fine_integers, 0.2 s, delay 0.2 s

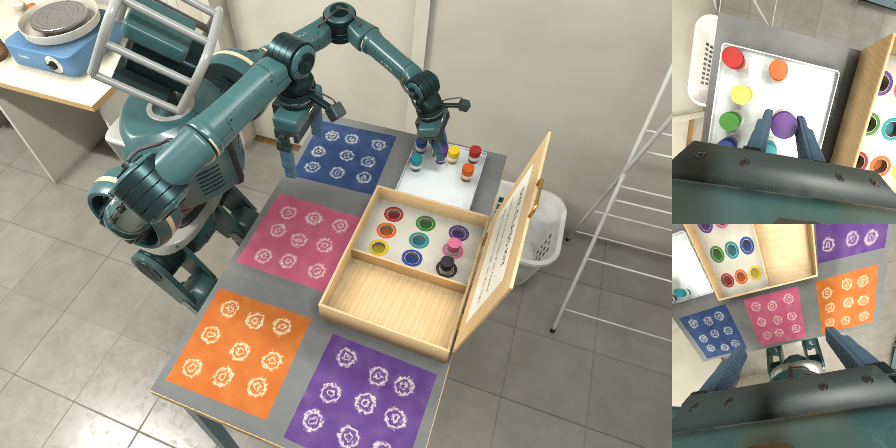R 352 -23 405, 0 0 -100, 0 -100 0, 110. L 551 367 107, 33 0 -94, 0 -100 0, 31. Base. Camera 710 -641 1091, -27 55 -79, 92 38 -5
35158,-2335,40455,-31398,11,-5,11000,55111,36727,10686,30946,-6,5304,3145,0,0,0

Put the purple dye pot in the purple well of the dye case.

35158,-2345,40457,-31393,6,-8,11000,58225,31277,14165,30957,-12,5285,2352,-6,1,0
